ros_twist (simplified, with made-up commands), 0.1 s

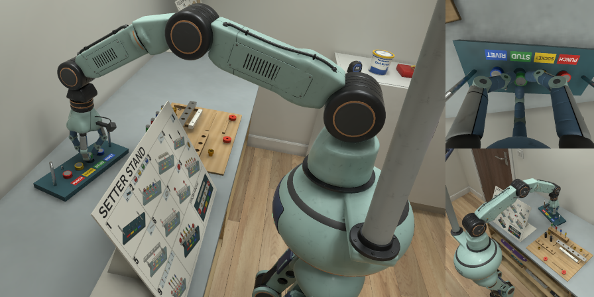R 659 -73 46, -1 0 -100, 65 76 0, 19, tips 0 -16 146, 16 10 146, -15 9 146. Base. Camera 172 728 688, 10 -83 -56, -98 -18 10

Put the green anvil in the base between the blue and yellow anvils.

twist: {linear: {x: -0.006, y: -0.004, z: -0.016}, angular: {x: -0.04, y: 0.01, z: 0.00}}
gripper: {position: 0.004}
thumb: {thumb_x: 0.000, thumb_y: 0.000, thumb_z: 0.000}
index: {index_x: 0.000, index_y: 0.000, index_z: 0.000}
middle: {middle_x: 0.000, middle_y: 0.000, middle_z: 0.000}
cmd_vel: {linear: {x: 0.000, y: 0.000}, angular: {z: 0.00}}
